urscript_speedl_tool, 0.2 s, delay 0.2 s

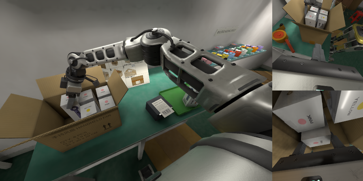R -319 336 281, -49 84 -25, 45 0 -89, 73. L -522 246 93, 72 58 39, 48 0 -88, 0. Base. Head -26 44. Camera 522, 0 70 72, 100 0 0

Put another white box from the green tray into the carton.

speedl(in_tool([0.007, -0.001, 0.016, 0.00, 0.00, 0.00]), a=5) # right
rq_move(51) # right
speedl(in_tool([0.000, 0.000, 0.000, 0.00, 0.00, 0.00]), a=5) # left
rq_move(255) # left
set_base([0.000, 0.000, 0.00])
set_head([0.00, 0.00])
